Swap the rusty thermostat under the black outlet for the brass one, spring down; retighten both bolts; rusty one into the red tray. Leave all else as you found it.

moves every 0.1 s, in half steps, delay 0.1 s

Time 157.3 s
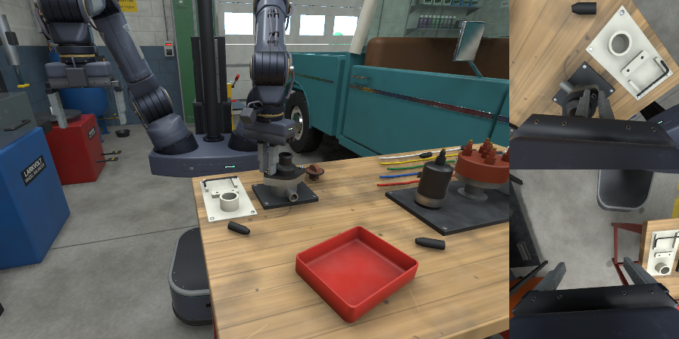C523 R413539402500600500596500528110e392467476 L511568402500600500418500558010e514472470

hold
L502500502498510500500
L502500502498550500500
L502500502500596500500
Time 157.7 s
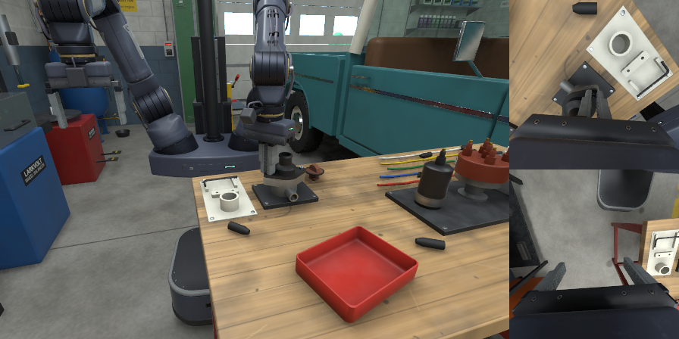C523 R413539402500600500596500528110e392467476 L511568402500600500419500559009e514471471

L502500502500620500500
L502500502500624500500
L502500502500628500500
L502500502500626500500
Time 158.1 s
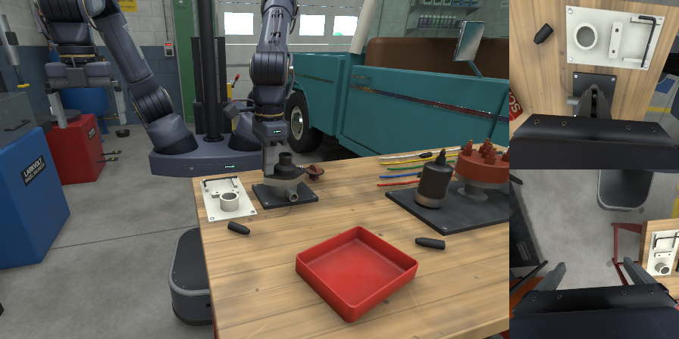C523 R413539402500600500596500528110e392467476 L511568402500600500483500598009e520472471

L502500502500630500500
L502500502500628500500
L502500502500628500500
L500500502500624500500
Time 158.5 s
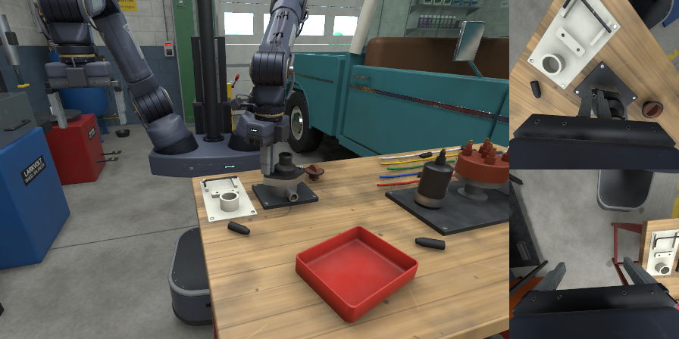C523 R413539402500600500596500528110e392467476 L511568402500600500567500575009e527473470

L500498502500626500500
L500498502500626500500
L500498502500630500500
L500498502500626500500
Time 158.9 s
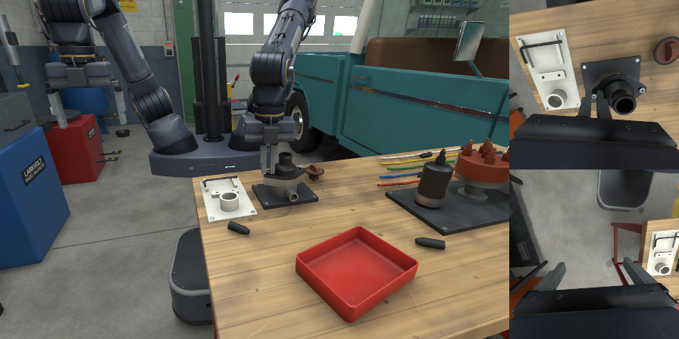C523 R413539402500600500596500528110e392467476 L511568402500600500600500495009e532475469

L500498502500626500500
L500498502500626500500
L500498502500628500500
L500498502500628500500
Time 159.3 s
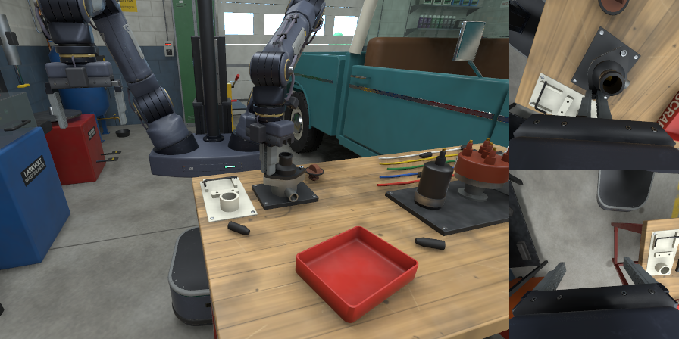C523 R413539402500600500596500528110e392467476 L511568402500600500559500419009e537477469

L500498502500630500500
L500498502500620500510e530518494
L500498502500578502506
L500498502500532502500
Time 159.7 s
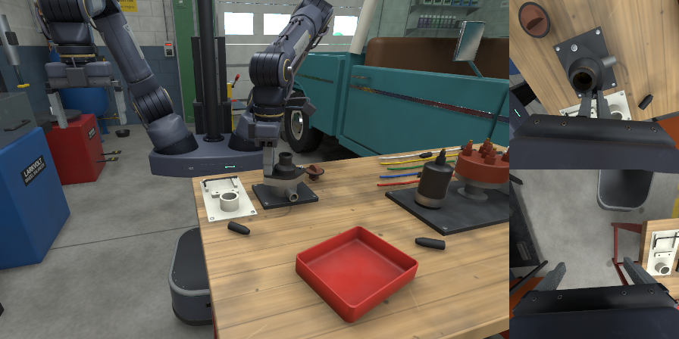C523 R413539402500600500596500528110e392467476 L511568402500600500476500403009e543480467

hold
hold
hold
hold
hold
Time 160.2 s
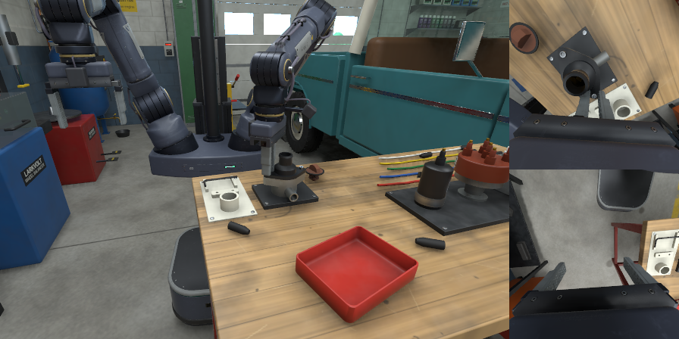C523 R413539402500600500596500528110e392467476 L511568402500600500462500407015e544481467

L500494502500450500500
L500488502500400500500
L498486502500374500500
L496490502500374500500
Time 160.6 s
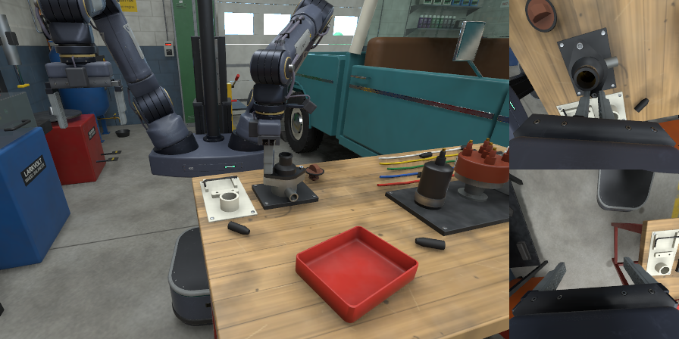C523 R413539402500600500596500528110e392467476 L511567402500600500505500400015e542480468

L494494500500372500500
L494498500500374500500
L496498500500374500500
L500498502500372500500
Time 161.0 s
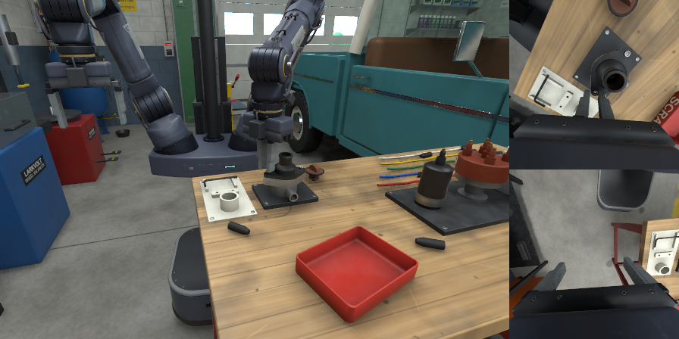C523 R413539402500600500596500528110e392467476 L510566402500600500581500441015e536477469

L500498502500372500500
L500500502500372500500
L500500502500372500500
L500498502500370500500
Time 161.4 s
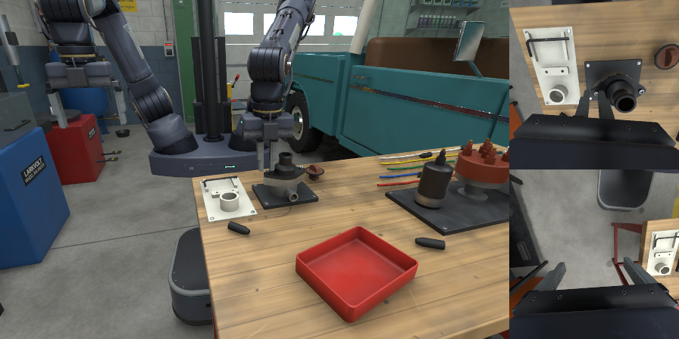C523 R413539402500600500596500528110e392467476 L510566402500600500597500526015e531474470

L500498502500372500500
L500498502500374500500
L504502502500372500500
L506504502500372500500
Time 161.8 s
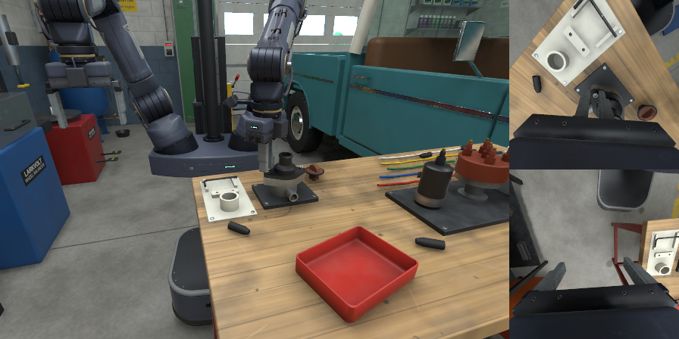C523 R413539402500600500596500528110e392467476 L510566402500600500538500592015e525473471

L506508504500374500500
L504510504500372500500
L502508504498372500500
L502502502498382500485e474500500
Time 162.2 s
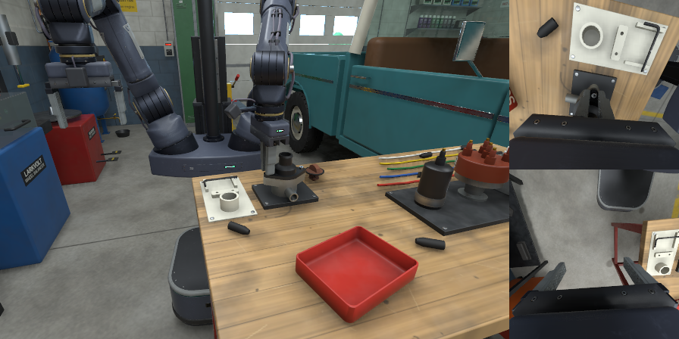C523 R413539402500600500596500528110e392467476 L511568402500600501451500587015e518472470

L500498502500426500500
L502498502500470500500
hold
L500500502500500500500
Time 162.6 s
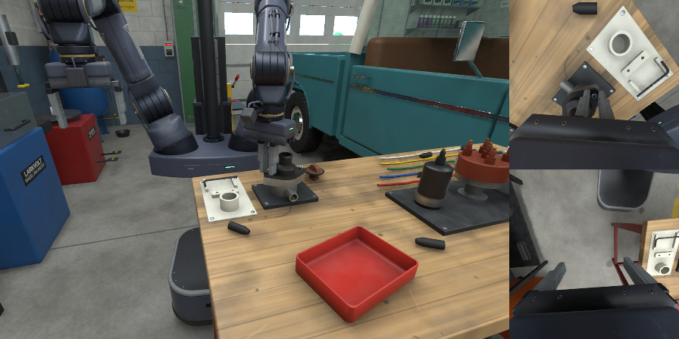C523 R413539402500600500596500528110e392467476 L511568402500600500418500558012e515472471

hold
L500500502500508500500
L500500502500550500500
L500500502500596500500
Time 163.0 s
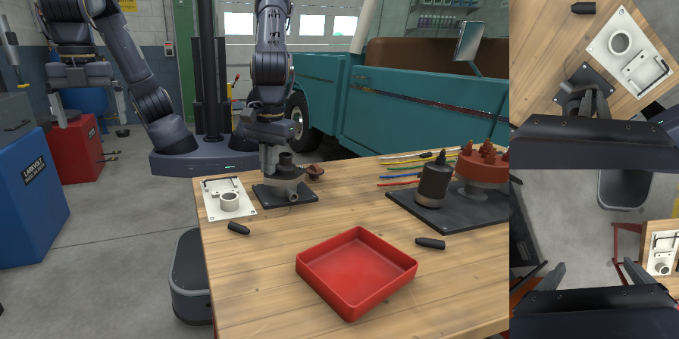C523 R413539402500600500596500528110e392467476 L511568402500600500421500561009e515472471

L500500502500622500500
L500500502500626500500
L500500502500626502500
L500498502500626502500
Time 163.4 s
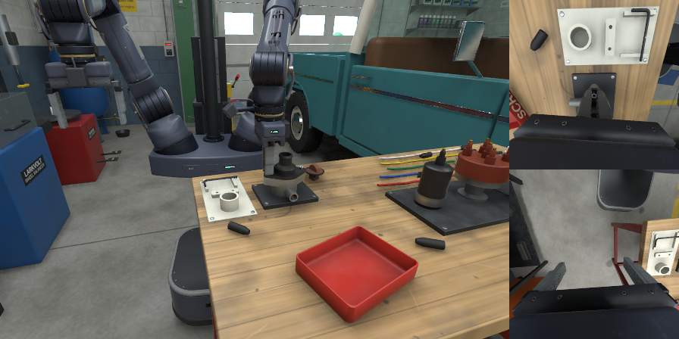C523 R413539402500600500596500528110e392467476 L511568402501600500494500600009e521472471

L500498502500626500500
L500498502500628500500
L500498502500626500500
L500498502500626500500
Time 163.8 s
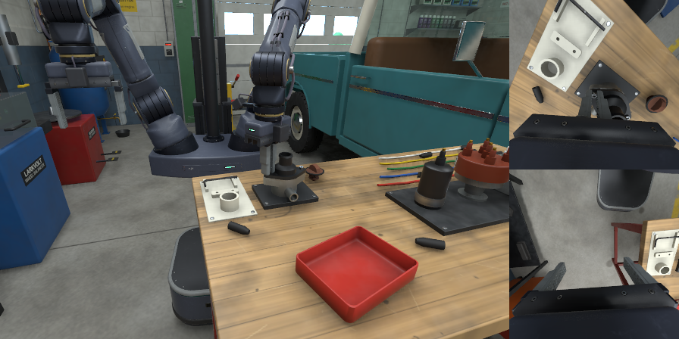C523 R413539402500600500596500528110e392467476 L511568402500600500574500567009e527474470

L500498502500628500500
L500498502500628500500
L500498502500628500500
L500498502500626500500
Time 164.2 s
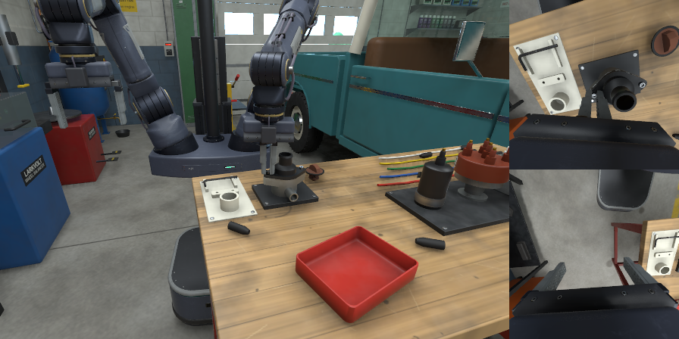C523 R413539402500600500596500528110e392467476 L511568402500600500599500485009e533475469

L500498502500628500500
L500498502500628500500
L500498502500628500500
L500498502500628500500
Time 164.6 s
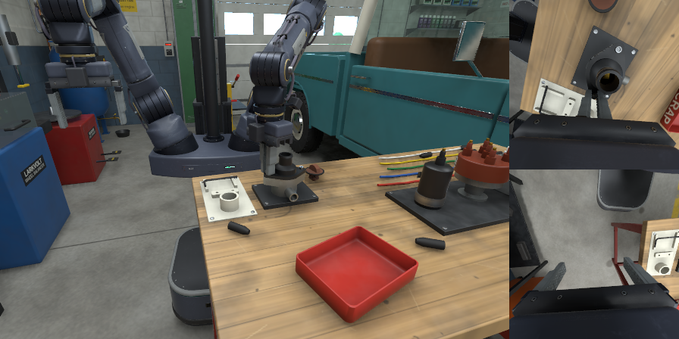C523 R413539402500600500596500528110e392467476 L511568402500600500550500413010e538478469

L502498502500626500500
L500500502500618500510
L500500502498578500506e522512495
L500500502498534500500
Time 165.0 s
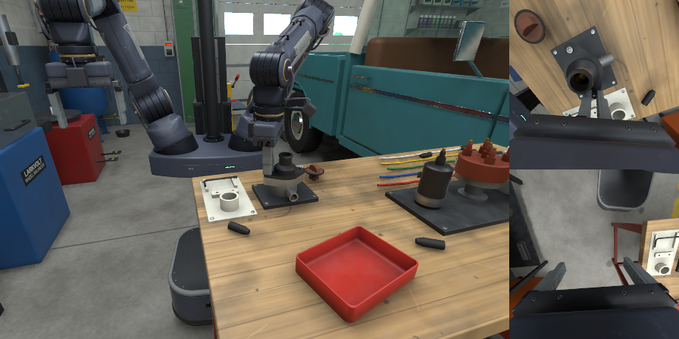C523 R413539402500600500596500528110e392467476 L511568402500600500468500405010e543480468

hold
hold
hold
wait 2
L500492502
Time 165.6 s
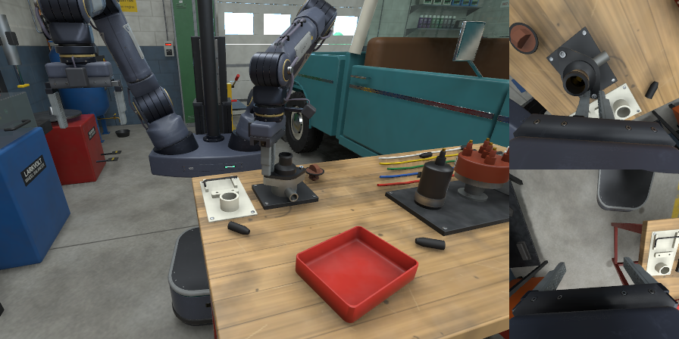C523 R413539402500600500596500528110e392467476 L511568402500600500462500408015e544481467

L500484502502496500500
L500470502502484500500
L498462504504466498497
L493458510508440498500
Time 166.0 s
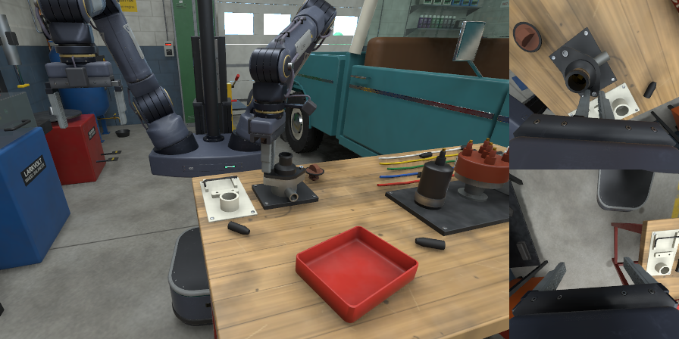C523 R413539402500600500596500528110e392467476 L511566402500600501466501406015e544481468

L485462519512416499500
L474474527514398501500
L466488532516392505500
L460500536516388507500
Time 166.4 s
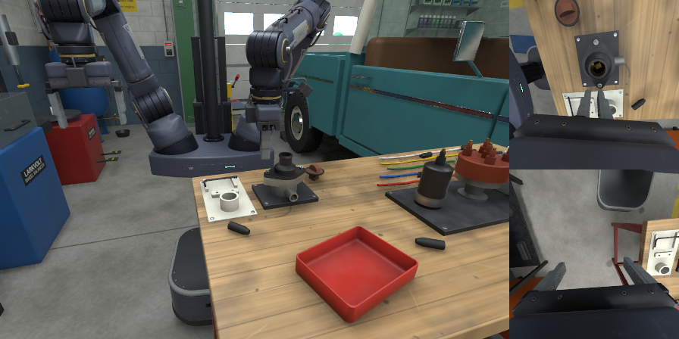C523 R413539402500600500596500528110e392467476 L508558405498600507519507402012e540478470

L458504536514388509500
L454506535509386513500
L454506533507386514500
L456506531505386514500
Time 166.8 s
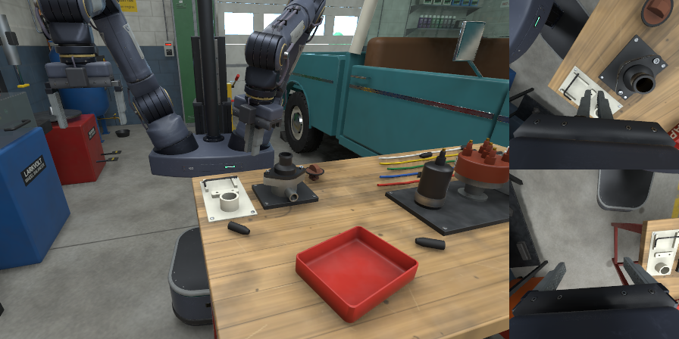C523 R413539402500600500596500528110e392467476 L500559412484598510582519445012e538474474

L458506528503386516500
L462510526499388516500
L465514524495388516500
L471516520493400514500
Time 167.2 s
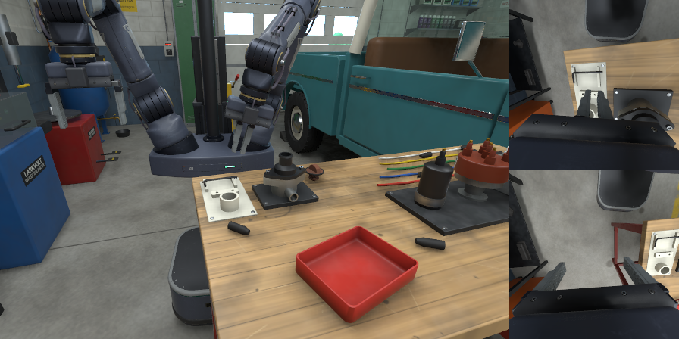C523 R413539402500600500596500528110e392467476 L491561417472596493593529521012e536469485

L475518517493410512500
L479518515493418510500
L483516513492424508500
L487516513492430506500
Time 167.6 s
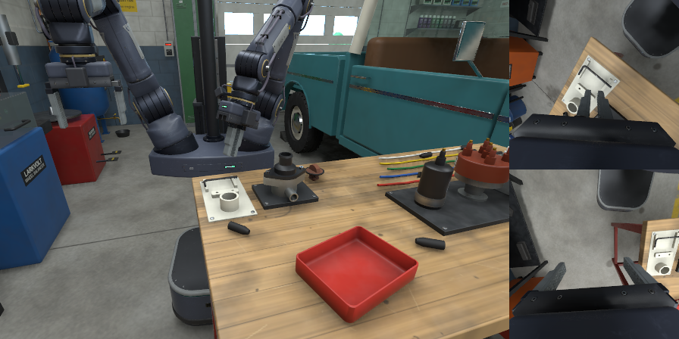C523 R413539402500600500596500528110e392467476 L486565421476593471559538571012e532466493

L487516513492432504500
L487516513492434504500
L487516513490434501500
L489518515490434501500
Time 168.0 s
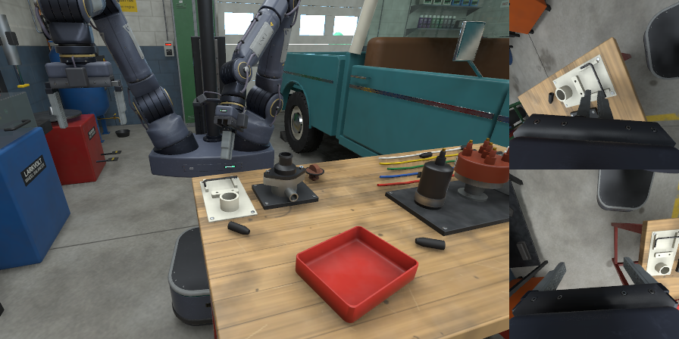C523 R413539402500600500596500528110e392467476 L483568423491590457519544588012e522463496

L491522512492440500500
L496530506494446500500e367510516
L500530496494464500500e375516517
L501526490494482500500e405518508
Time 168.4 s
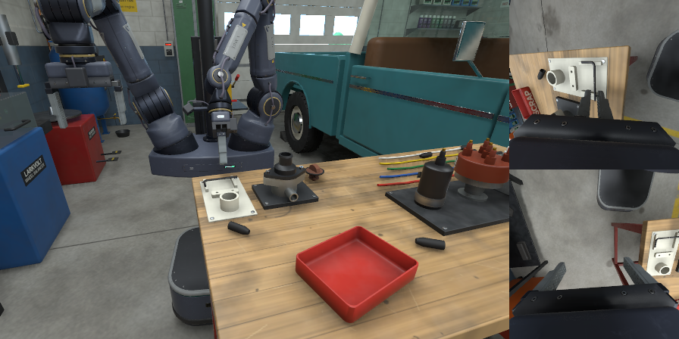C523 R413539402500600500596500528110e392467476 L481574425510588453482548586012e501463498

L505520490e452512493
L504514494e470510492
L502506498e486504497
Le494502500
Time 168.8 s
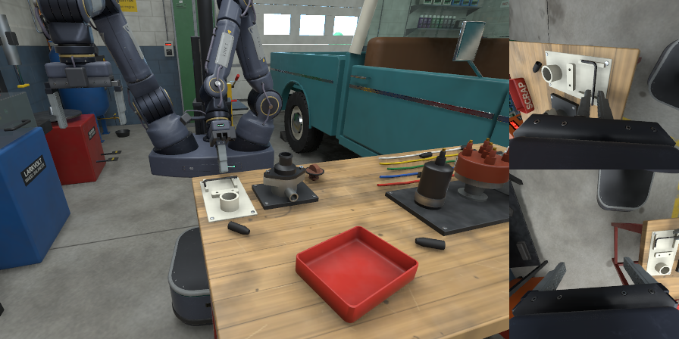C523 R413539402500600500596500528110e392467476 L482578423514586452476550583012e487466498

hold
hold
L502504498
L504510494
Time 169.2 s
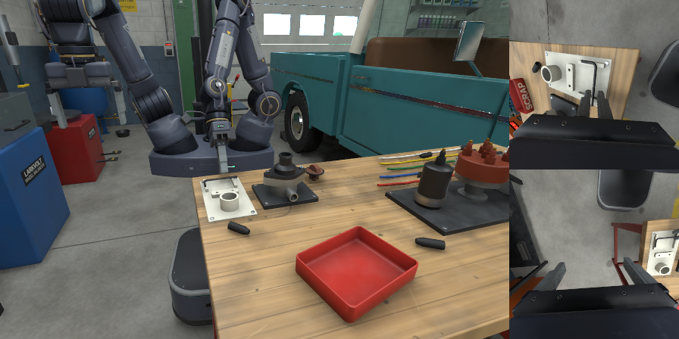C523 R413539402500600500596500528110e392467476 L482578423514586452476550583012e486466498

L505516490e477510485
L504518492500498500500e473512486
L504514494e477512489
L504508496500500500496e484508493
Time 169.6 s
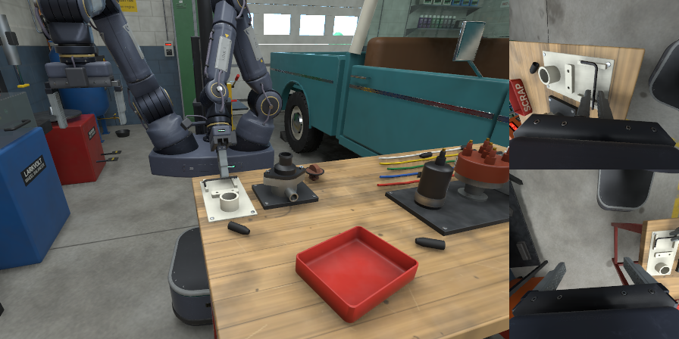C523 R413539402500600500596500528110e392467476 L482581421514587452475550583012e482468496

L502504498
hold
hold
L502500500500500500494
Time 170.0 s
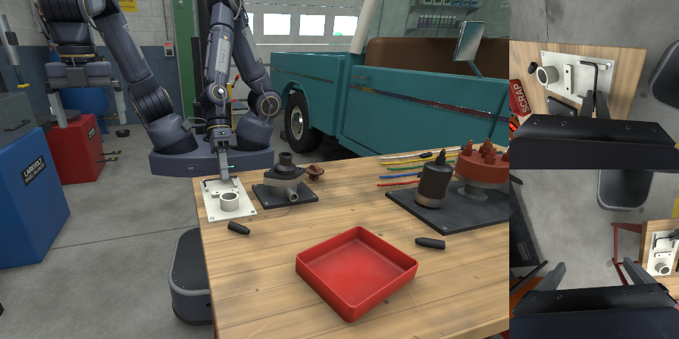C523 R413539402500600500596500528110e392467476 L482583420514587452475550583006e480469495

hold
hold
hold
L502496502
L502488502
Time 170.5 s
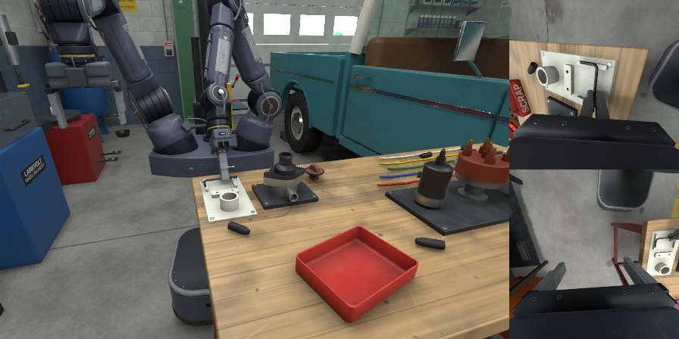C523 R413539402500600500596500528110e392467476 L482583420514587452475550583005e480469495

L500474500502506500500e529488510
L500464498506516502500e558478507
L500458496516536503500e609472490
L502454494524554503500e650476473
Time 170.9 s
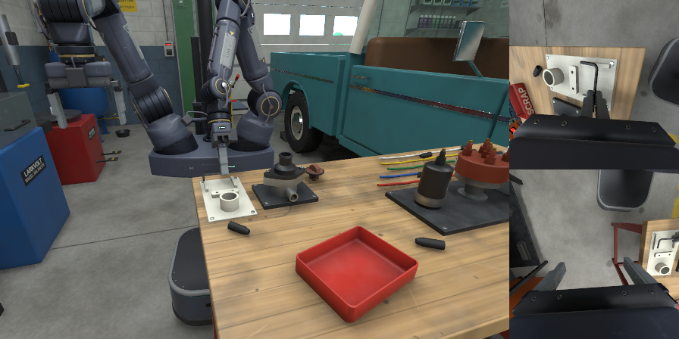C523 R413539402500600500596500528110e392467476 L482577420510588454482547586005e486467496

L507456490530568500500
L509460488532576498500
L511464489535586492500
L513464491535590486500
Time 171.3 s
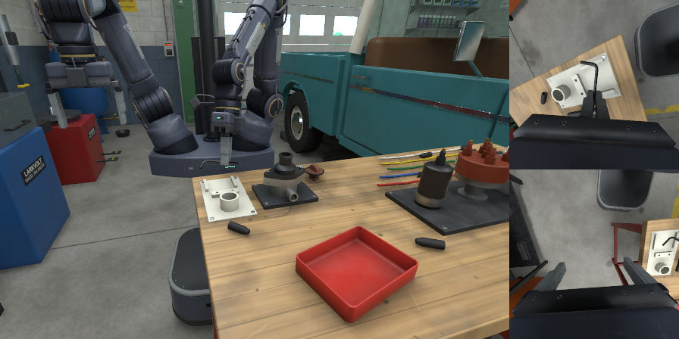C523 R413539402500600500596500528110e392467476 L484569417493596474527527592005e514464489

L517466489535594478500
L519466487534594472500
L523472483530592462500
L527476482527586455500
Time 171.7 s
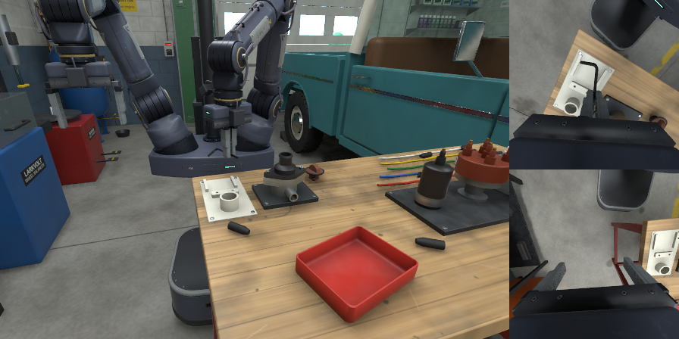C523 R413539402500600500596500528110e392467476 L487562414501600500580499560005e518468479

L529478476521586447500
L530478472513584443500
L528478468504584440500
L526476463494584440500
